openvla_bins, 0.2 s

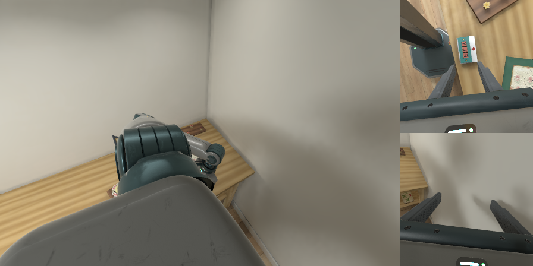R 493 156 138, 31 -15 94, 94 -11 -33, 128. L -18 278 728, -30 75 59, -39 -67 63, 58. Base. Head 66 46. Camera 849, 0 -70 -72

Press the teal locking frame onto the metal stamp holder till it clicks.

128 128 128 128 128 128 255 129 127 127 127 127 129 115 128 128 128 128 128
